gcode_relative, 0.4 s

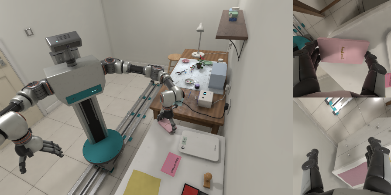R 577 -324 286, 0 0 -100, 0 100 0, 126, tips 0 -75 145, 23 74 147, 0 74 147, -23 74 147. L 629 362 91, 0 0 -100, 100 -1 0, 116, tips 0 69 145, 23 -65 147, 0 -65 147, -23 -65 147. Base. Camera 1180 -130 892, -67 42 -61, 58 81 -7

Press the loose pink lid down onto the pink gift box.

T2 G91 G1 X0.0 Y0.1 Z6.3 A0.0 B0.0 C0.0 S125.7
T2 M100 (thumb) 0.0 4.5 0.5
T2 M100 (index) 0.0 -6.2 -0.1
T2 M100 (middle) 0.0 -6.8 0.0
T2 M100 (ring) 0.0 -6.9 -0.1
